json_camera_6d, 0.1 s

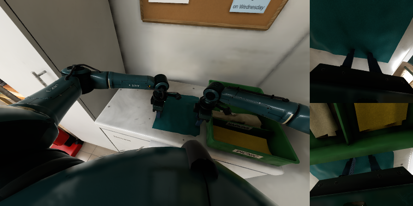R 231 91 573, 1 65 76, -26 73 -63, 38. L 27 55 606, 1 66 75, -26 73 -64, 39. Base. Camera 509, 0 -66 -75
{"right": {"position": [0.231, 0.091, 0.573], "rotation": [0.965, 0.193, -0.178, -0.262, 0.734, -0.627], "gripper": 0.038}, "left": {"position": [0.027, 0.055, 0.606], "rotation": [0.966, 0.188, -0.176, -0.258, 0.727, -0.636], "gripper": 0.039}, "base": [0.000, 0.000, 0.000]}

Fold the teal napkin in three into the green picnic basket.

{"right": {"position": [0.231, 0.093, 0.575], "rotation": [0.965, 0.193, -0.178, -0.263, 0.734, -0.627], "gripper": 0.038}, "left": {"position": [0.027, 0.058, 0.609], "rotation": [0.966, 0.188, -0.176, -0.258, 0.727, -0.636], "gripper": 0.039}, "base": [0.000, 0.000, 0.000]}
